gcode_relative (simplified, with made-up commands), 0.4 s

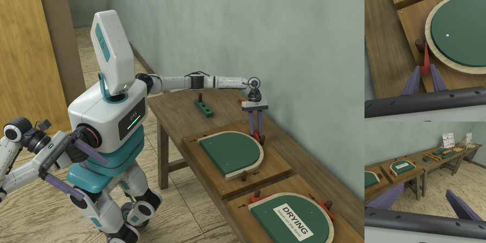R 242 -387 403, 86 11 -50, 8 -99 -8, 128. L 588 482 56, 29 -39 -87, -81 -59 0, 30. Base. Camera 744 -891 1157, -31 72 -62, 91 41 3

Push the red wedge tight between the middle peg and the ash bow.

T2 G91 G1 X1.5 Y-0.9 Z-0.6 A0.0 B0.0 C0.0 S45.0
